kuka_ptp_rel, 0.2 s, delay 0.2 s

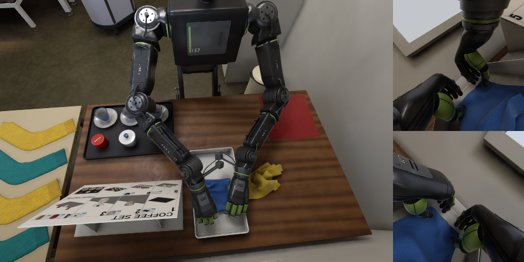R joints 66 13 -76 53 38 -37 38, 705 -48 33, 22 8 -97, 93 28 24, 22, tips 15 28 124, 21 65 125, 4 65 125, -13 65 122, -27 67 109. L joints 51 15 -62 62 0 -23 55, 700 27 32, 51 -21 -84, -79 28 -55, 21, tips 15 -29 124, 21 -65 125, 4 -66 125, -13 -66 122, -28 -67 109. Torso joints 390. Base. Camera 729 -107 802, -44 5 -90, 9 100 1

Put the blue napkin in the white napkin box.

R: PTP_REL {A1 0.53, A2 -0.21, A3 0.30, A4 -0.24, A5 0.12, A6 -0.02, A7 -0.24}
R: GRIP(21.8)
L: PTP_REL {A1 0.39, A2 -0.11, A3 0.49, A4 -0.29, A5 -0.12, A6 0.58, A7 0.01}
L: GRIP(21.6)
